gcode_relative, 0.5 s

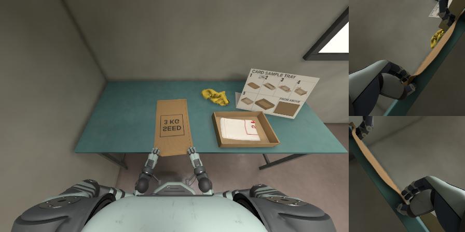R 364 -98 800, 74 15 -66, 62 23 75, 21, tips 12 23 105, 18 56 105, 3 55 105, -11 56 102. L 361 104 800, 73 -16 -66, -62 24 -75, 7, tips 15 -32 102, 17 -51 105, 4 -52 103, -10 -50 102. Base. Head 0 55. Camera 120 0 1548, 58 0 -82, 0 -100 0

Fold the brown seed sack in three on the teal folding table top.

T1 G91 G1 X-1.8 Y1.1 Z4.3 A0.4 B-0.7 C0.0 S9.8
T1 M100 (thumb) 0.2 0.2 0.0
T1 M100 (index) 0.1 -10.0 0.0
T1 M100 (middle) 0.0 -10.2 0.1
T1 M100 (ring) 0.0 -9.2 0.1
T2 G91 G1 X-2.5 Y-1.5 Z4.3 A-0.4 B-1.0 C-0.1 S7.4
T2 M100 (thumb) -0.5 4.8 1.7
T2 M100 (index) 0.1 -1.7 0.6
T2 M100 (ring) 0.0 0.9 0.0
